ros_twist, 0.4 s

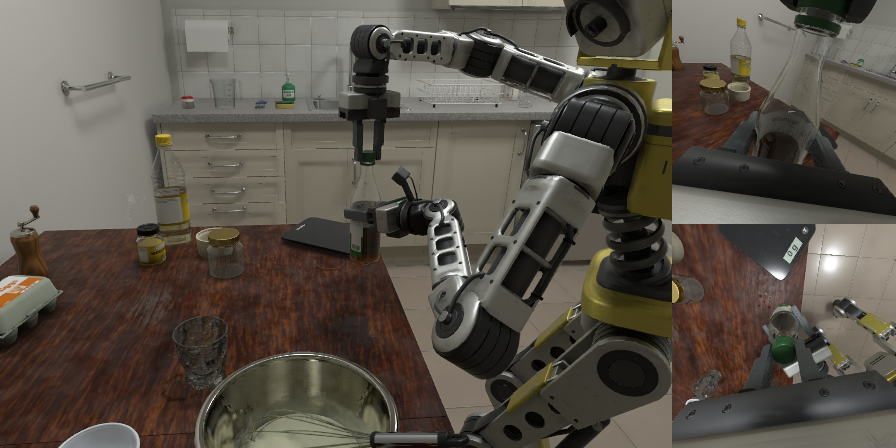R 441 115 1044, 0 -1 -100, -57 -82 0, 30. L 452 112 921, 95 -24 -18, -24 -97 0, 64. Camera -11 911 1261, 51 -77 -38, -83 -56 1

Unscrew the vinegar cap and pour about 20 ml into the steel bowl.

right_twist: {linear: {x: -0.001, y: -0.002, z: 0.000}, angular: {x: -0.01, y: -0.02, z: 2.05}}
right_gripper: {position: 0.000}
left_twist: {linear: {x: 0.000, y: 0.001, z: 0.000}, angular: {x: -0.01, y: -0.01, z: 0.00}}
left_gripper: {position: 0.054}
